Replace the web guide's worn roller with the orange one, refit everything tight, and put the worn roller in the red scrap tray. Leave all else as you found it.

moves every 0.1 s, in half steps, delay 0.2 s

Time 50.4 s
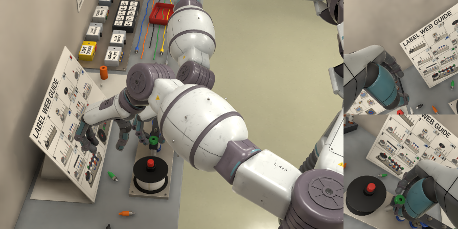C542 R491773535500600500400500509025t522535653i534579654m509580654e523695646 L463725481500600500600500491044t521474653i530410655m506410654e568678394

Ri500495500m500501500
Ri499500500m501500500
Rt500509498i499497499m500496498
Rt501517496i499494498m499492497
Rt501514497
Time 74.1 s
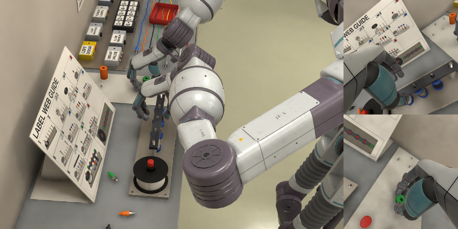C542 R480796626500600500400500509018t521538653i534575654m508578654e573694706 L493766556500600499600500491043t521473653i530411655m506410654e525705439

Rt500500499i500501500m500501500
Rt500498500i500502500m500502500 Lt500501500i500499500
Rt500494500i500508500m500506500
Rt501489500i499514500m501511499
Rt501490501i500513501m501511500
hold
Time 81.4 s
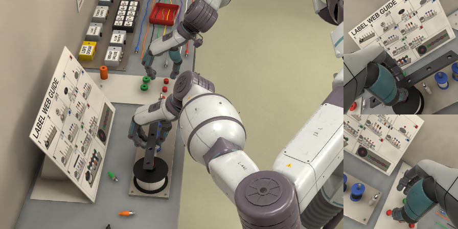C542 R497766603500600500400500509047t522525653i533591654m509592655e571684706 L489762520500600502600500490020t522463653i530422654m506422655e549695408

R492500391e408514417 L491498399e583474446
R492502391e414516412 L492498417e569478458
R490502393e420516408 L494498439500500503500e551484471
R491520411e437524419 L498498468
R493544435e455534434 L500500487500500500500
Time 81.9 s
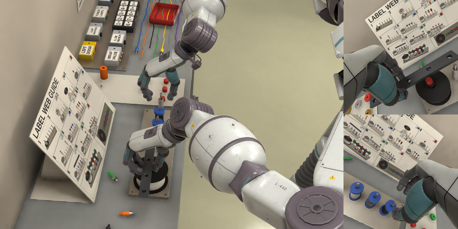C542 R495766574500600499400500509047t522525653i533591654m509592655e547688686 L487762496500600502600500490020t522463653i530422654m506422655e570689393

R496558463
R500564487500500500500 Lt501480494m501508496
R500554500
R500536503
R500518500
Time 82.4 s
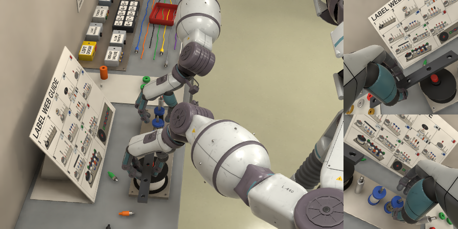C542 R493779562501600500400501509047t522525653i533591654m509592655e537696672 L487762493500600502600500490020t522463653i530422654m506422654e573688391

hold
hold
hold
R500500503t500502500m500498500
R501498506t500505500i500496501m500495500
Rt500505500m500494500e500492503
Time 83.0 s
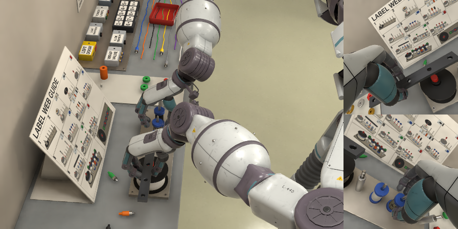C542 R493782562500600500400500509047t522525653i533591654m509592655e537699672 L487762493500600502600501490020t522463653i530423654m506422654e573688391

Rt500505500i500495500m500494500
Rt500505500i500494500m500494500
Rt499504500i500493500m500494500
Rt499505500i500494500m500494500
Rt500501499i500498499m500499499
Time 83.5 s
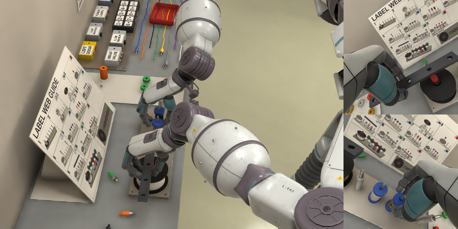C542 R493782563500600500400500509033t522531654i533586655m509584655e537698672 L487762493500600502600501490020t522463653i530423654m506422654e573688391

Rt501510498i500496499m500496498
Rt502519495i499492498m500492497
Rt503525493i499488497m499489496
R500498500
R500482500t502524493i498487496m500489496
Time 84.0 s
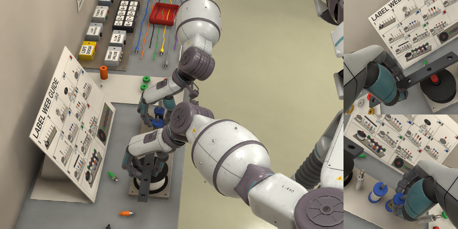C542 R493782563500600500400500509028t521533653i534582655m509581654e537698672 L487762493500600502600501490020t522463653i530423654m506422654e573688391

R500464500
R500450500t503523493
R500450503e498466506
R502456517
R503470535
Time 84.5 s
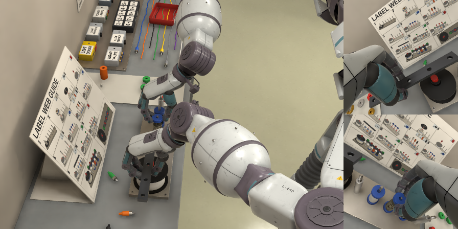C542 R493776563500600500400500509026t521534653i535581655m509579654e538696673 L487762493500600502600501490020t522463653i530423654m506422654e573688391

R505484555
R507496565e543488555
R506510553e535494543
R504516531
R500516510
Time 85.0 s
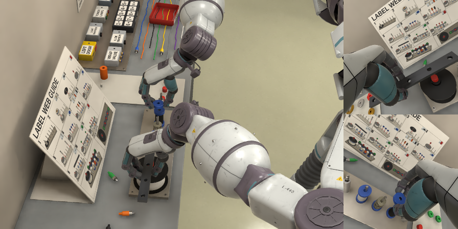C542 R494769573500600500400500509026t521534653i535581655m509580654e544690682 L487762493500600502600501490020t522463653i530423654m506422654e573688391

hold
hold
hold
R503500502
R502500504t504524493
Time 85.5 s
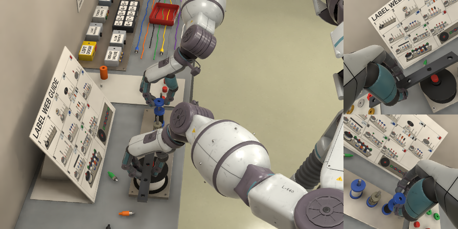C542 R494771577500600500400500509026t521534653i535581655m509580654e546691685 L487762493500600502600501490020t522463653i530423654m506422654e573688391

R501504506
R499506504
R500508503 L500500500
R502508501
R502508501
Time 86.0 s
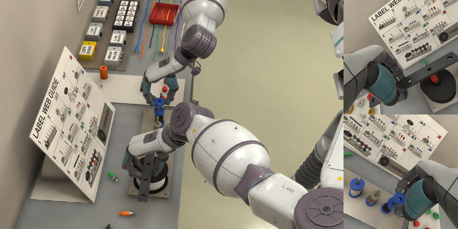C542 R495772578500600500400500509026t522534653i535581655m509580654e547691686 L487762493500600502600501490020t522463653i530423654m506422654e573688391

R500508500
R500508500
hold
hold
hold
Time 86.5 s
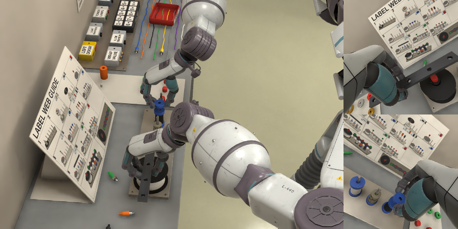C542 R495774578500600500400500509026t522534653i535581655m509580654e547692686 L487762493500600502600501490020t522463653i530423654m506422654e573688391

R500512500
R500526500
R500528500
R500518500e500504497
R500510500
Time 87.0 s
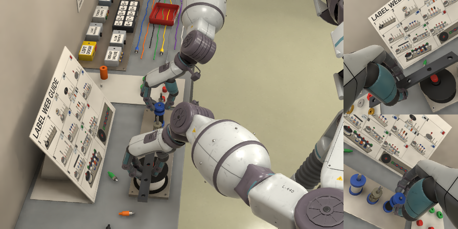C542 R495778578500600500400500509026t522534653i535581655m509580654e547694686 L487762493500600502600501490020t522463653i530423654m506422654e573688391

hold
hold
Rt503524493i497486496m500492498
R499500502500500500500
hold
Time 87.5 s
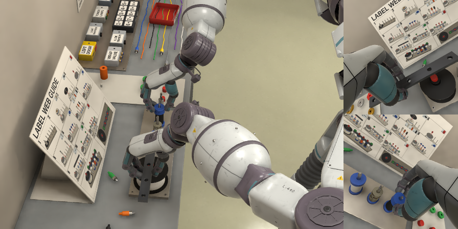C542 R495779578499600500400499509026t523534653i534581655m509579653e547694685 L487762493500600502600501490020t522463653i530423654m506422654e573688391

R498502499
R498500499 Lt501479494i499514496m500507498
hold
hold
hold
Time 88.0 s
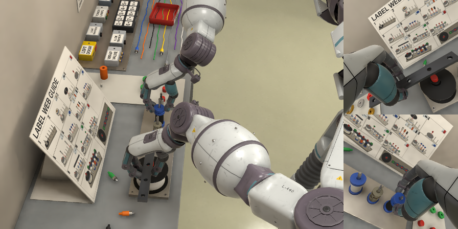C542 R495779578499600500400499509026t523534653i534582655m509579654e547695685 L487762493500600502600501490021t521463653i530422654m506422654e573688391

hold
Rt501516496i498491498m500494498
Rt500504499i500498499m500499499
Rt500499500i500501500m500501500
hold
Ri500501500m500501500
Rt501500500i500501500m500501500
Rt500497500i500504500m500504500
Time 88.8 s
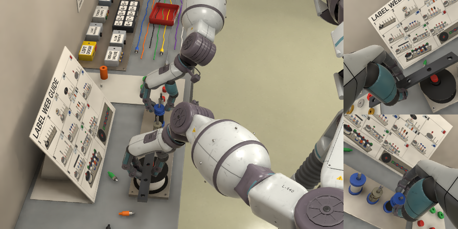C542 R495779578499600500400499509030t523531653i534583655m509581654e547694685 L487762493500600502600501490021t521463653i529422655m506422654e573688391

Rt500493500i500507500m500510500
Rt499493500
Rt499497500m500505500
Rt499500500
hold
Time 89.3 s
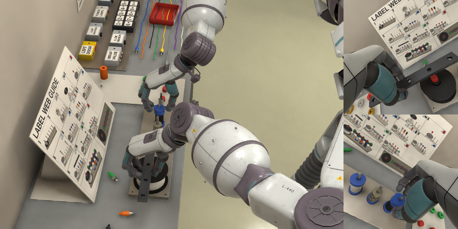C542 R495779578499600500400499509043t523526653i534590655m509589654e547694685 L487762493500600502600501490021t521463653i529422655m506422654e573688391

R500494500
R501476498
R502460488
R499456459e471478469
R498474432e452490444
R493510425e451512436
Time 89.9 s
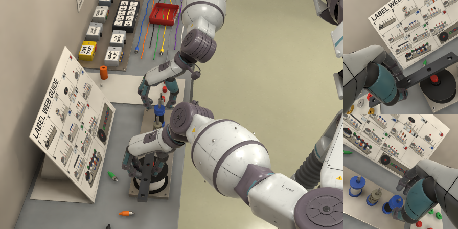C542 R494774577499600500400499509045t522526653i534591655m509590654e547693685 L487762493500600502600501490021t521463653i529422655m506422654e573688391

R493548441e464534446
R495564471e482540468
R497560495500500500500e496536486
R502546504e502526497
R500528503
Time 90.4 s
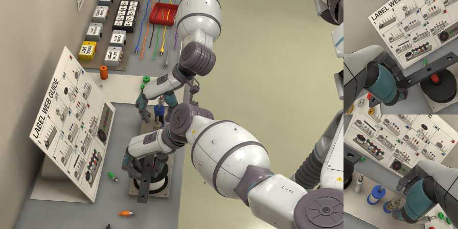C542 R493779563500600500400500509045t522526653i534591655m509590654e537696672 L487762493500600502600500490021t521463653i529422655m506422654e573688391

R500512500
hold
hold
hold
Rt500503500i500496500m500498500
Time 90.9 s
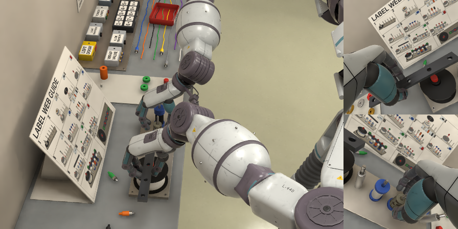C542 R493786563500600500400500509045t522526653i534591655m509590654e538700671 L487762493500600502600501490021t521463653i529422655m506422654e573688391

Rt500506500i500494500m500495500
Ri500494500m500495500
Rt499505500i500494500m500495500
Rt499504500i500494500m500495500
Rt500504500i500494500m500495500
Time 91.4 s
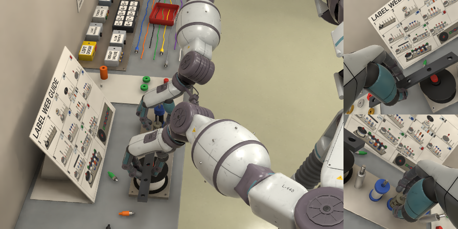C542 R493786563500600500400500509035t522530653i534585655m509586654e538700672 L487762493500600502600501490021t521463653i529422655m506422654e573688391

Rt500504500i499494500m500495500
Rt500505500i499494500m500495500
Rt500500499i500498500m500495500
Ri500499499m500495500
Rt500503499i500496499m500499500
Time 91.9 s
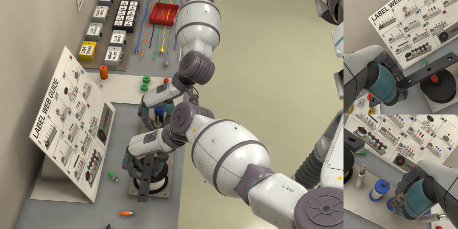C542 R493786563500600500400500509023t521535654i534578655m509579654e538700672 L487762493500600502600501490021t521463653i529422655m506422654e573688391

Rt501513498i499492498m500497498
Rt502519496i498490497m499495497
Rt502519495i498490497m499494497
R500492500i498489497m499493497
R500470500t502518495
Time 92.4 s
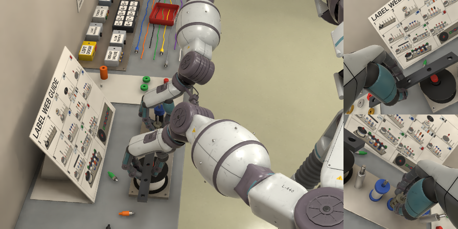C542 R493786563500600500400500509019t521537653i534576655m509576654e538700672 L487762493500600502600501490021t521463653i529422655m506422654e573688391

R500444497i498488496e498468506
R500422497e495454506
R501414498e495450506
R501426498t503521494i498488496m500492497e495458506
R499440502t503523493i497487496e499466507
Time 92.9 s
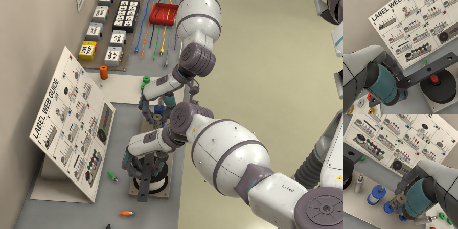C542 R493775563500600500400500509018t520537653i534575655m508575654e537695673 L487762493499600502600501490021t521463653i529422655m506422654e573687391

R493454512t503524492i497486495m500491496e506472515
R482464532e518474529
R466482562t503519495i498488496m500493497e534478547
R453492585t503516496i498489497m500494498e548484561
R447498596498500499500i498489496e555488566
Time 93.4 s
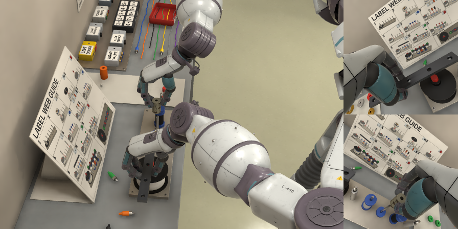C542 R492761565500600500400500509017t521538653i534576655m508575654e538686676 L487762493500600502600501490021t521463653i529422655m506422654e573688391

R446500597t503518495i498488496e554488561
R444500596t502521494i498487496m500492497e553488555
R445498595t503523492i497486495m500491496e551490548
R447498593e548492543
R448502594e544494538
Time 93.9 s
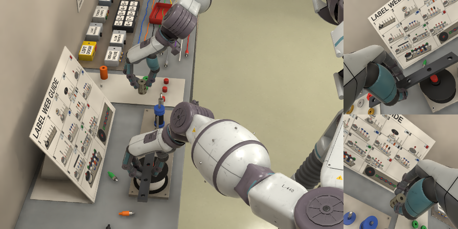C542 R479760589501600500400501509018t521538653i535576655m508575654e551683691 L487762493500600502600501490021t521463653i529422655m506422654e573688391

R447498596t503523493i497485495e540492534
R447500596e536494529
R449514590e530502524
R452526580e523506516
R467554561e512518507
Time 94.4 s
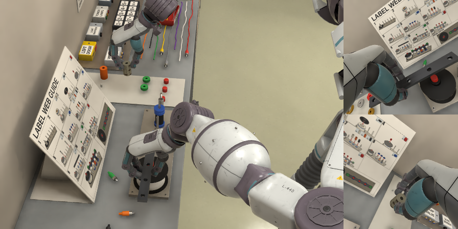C542 R465760614501600500400501508017t521538653i534576655m509575654e562681700 L487762493500600502600500490021t521463653i529422655m506422654e573688391

R479572539e504528501
R488584518e497536495
R495586506e492538491
R500584500e493538489
R501574498e493536489
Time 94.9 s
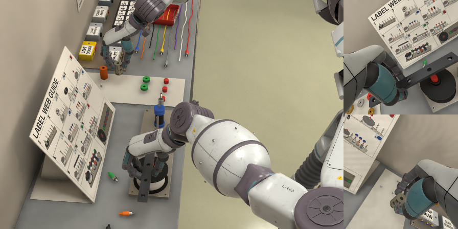C542 R457774628501600500400501508017t521538653i534576655m509575654e564686701 L487762493500600502600501490021t521463653i529422655m506422654e573688391

R500550497e496524492
R501534498499500502500e498516496
Rt502519495i498487496m500493497
R502508501t502518495i498488496m500494498
Rt503521494i497487496m500493497
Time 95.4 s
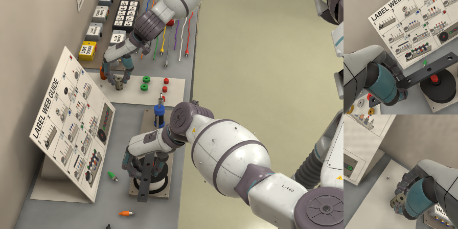C542 R457790628500600500400500508017t521538653i534576655m509575654e562693699 L487762493500600502600501490021t521463653i529422655m506422654e573688391

Rt503523493i497486495m500492497
R499502502
hold
Rt503524492
R500502500
R500500500
hold
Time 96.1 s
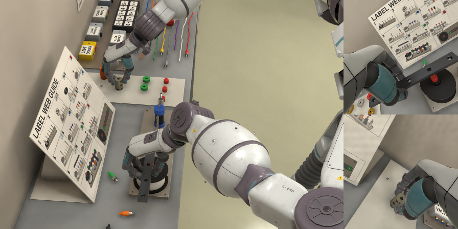C542 R457790628500600500400500508017t521537653i534575655m509575654e562693699 L487762493500600502600501490021t521463653i529422655m506422654e573688391

hold
hold
R500500500
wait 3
Rt503522493
Rt501511497i499493498m500496498
Rt500499500i500501500m500500501
Rm500501500
Rm500501500
Rt500500499i500501500
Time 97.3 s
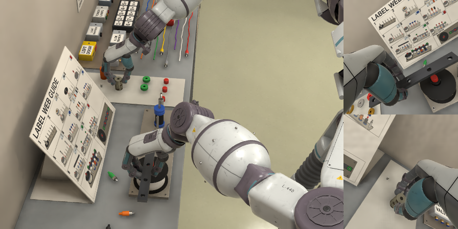C542 R457790628500600500400500509019t521537653i535576655m509576654e563693699 L487762493500600502600501490021t521463653i529422655m506422654e573688391

Rt500499500i500501500m500502500
Rt500495500i499506500m500506500
Rt501491500i499511499m500511500
Rt501491500i499511499m500511500
Rt500495500i500506499m500507500
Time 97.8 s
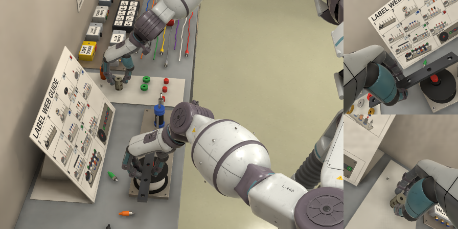C542 R457790628500600500400500509025t521534653i535579655m509579654e563693699 L487762493500600502600501490021t521463653i529422655m506422654e573688391

Rt500499500i500502500
hold
R500490500
R503476500
R496456505
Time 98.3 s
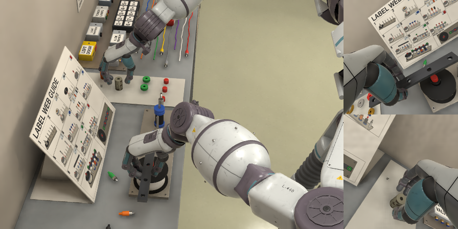C542 R457790628500600500400500508043t521526653i534590654m509590654e562693699 L487762493500600502600501490021t521463653i529422655m506422654e573688391

R490444513
R472450529
R454474548e496480499
R449496551e491488495
R459500542e491492495
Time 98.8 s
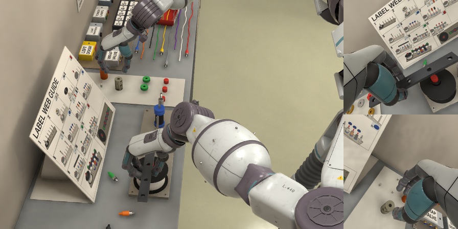C542 R453779632500600500400500509043t521526653i534590655m509590654e564689701 L487762493499600502600501490021t521463653i529422655m506422654e573688391

R479502524
R490498510
hold
hold
R499502502
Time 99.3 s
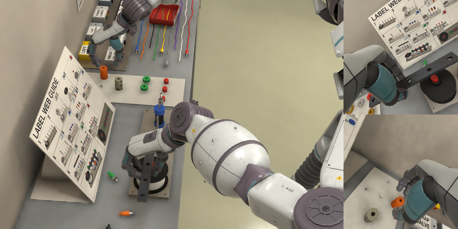C542 R446779639500600500400500509043t521526653i534590655m509590654e562687700 L487762493500600502600501490021t521463653i529422655m506422654e573688391

R487512513
R477526523
R477540523
R486546514
R494540508
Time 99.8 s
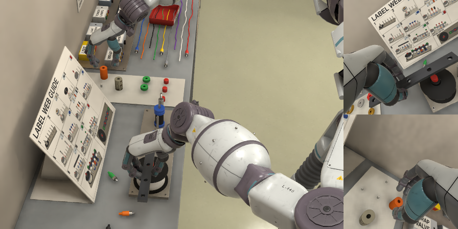C542 R443782642500600500400500508043t521526653i534590655m509590654e561688699 L487762493500600502600501490021t521463653i529422655m506422654e573688391

R499528502
R500514500
hold
Lt502480494i500515495
hold
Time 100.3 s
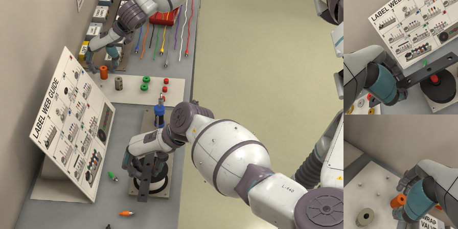C542 R442790643500600500400500508043t521526653i534590655m509590654e560693697 L487762493500600502600501490021t521463653i529422655m506422654e573688391

Rt500502500i500498500m500499500
Rt500505500i500495500m500495500
hold
Rt500504500i500495500m500495500
Rt500503500i500495500m500495500
Rt500503500i500495500m500495500
Rt500503500i500495500m500495500
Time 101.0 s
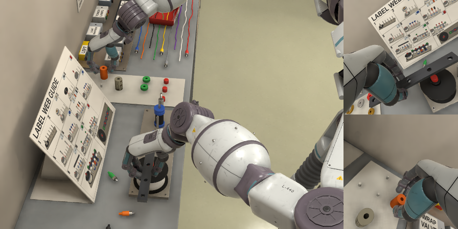C542 R442790644500600500400500509032t522531653i534584655m509584654e560693697 L487762493500600502600501490021t521463653i529423655m506422654e573688391

Rt500504500i500495500m500495500
Rt500504500i500495500m500495500
Rt500499500i500495500m500495500
Ri500497500m500501500
Rt500509498i499497499m500497498
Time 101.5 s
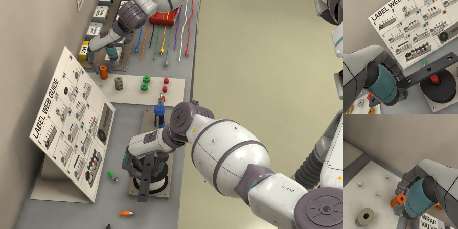C542 R442790644500600500400500509022t522535653i534576655m509577655e560693697 L487762493500600502600501490021t521463653i529423655m506422654e573688391

Rt501520495i499494498m500493497
Rt502522494i498492497m499491496
Rt502516496i499493498m499492497
R500498500m499491497
R500490500i499492497m500491497
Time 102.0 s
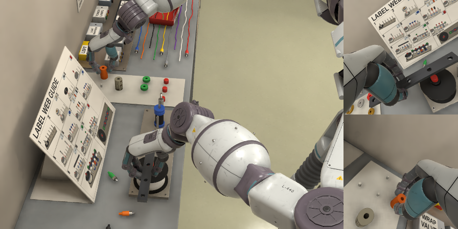C542 R442790644500600500400500509018t522537653i534575655m509577654e560693697 L487762493500600502600501490021t521463653i529423655m506422654e573688391

R500468500e502480504
R501446498e505468509
R502424497t501517495e508462512
R507418491t501516496i498493498e510464513
R513412480t502517495e511462512
